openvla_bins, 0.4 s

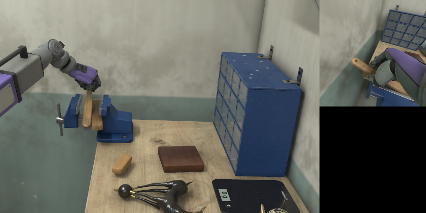R -267 -73 1548, -4 62 78, 100 1 5, 15, tips 15 33 121, 25 62 123, 6 63 122, -8 29 69, -16 30 59. Camera 1554, 6 -93 -37

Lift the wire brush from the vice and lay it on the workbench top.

131 104 106 184 130 132 0 128 129 129 128 128 128 128 128 128 128 128 127 128 129 127
